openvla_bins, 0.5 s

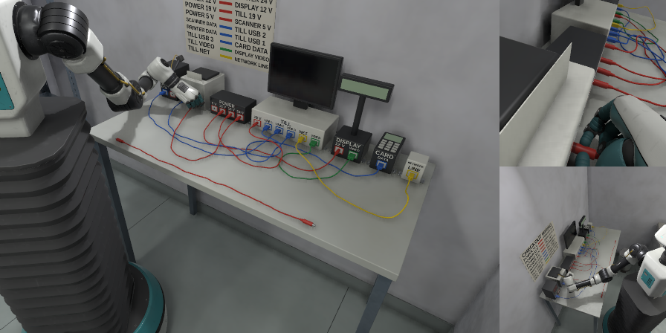R -228 -264 1492, 22 54 81, 82 35 -46, 0, tips 16 35 106, 19 55 108, 7 45 63, -10 43 56, -22 42 51. Base. Camera 695, 3 -81 -59

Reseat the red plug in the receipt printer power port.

125 130 126 128 128 128 15 123 110 136 124 146 139 128 128 128 128 128 128 128 128 128 128 128 128
